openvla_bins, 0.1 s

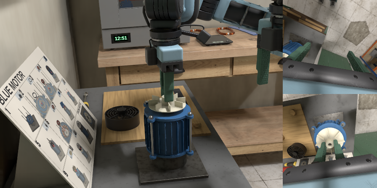R 60 0 783, 5 93 37, 17 35 -92, 23. L 261 -12 617, 6 93 36, 29 33 -90, 110. Base. Camera 479, -6 -93 -36

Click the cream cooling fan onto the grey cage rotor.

128 128 128 128 128 128 0 128 128 128 128 128 128 255 128 128 128
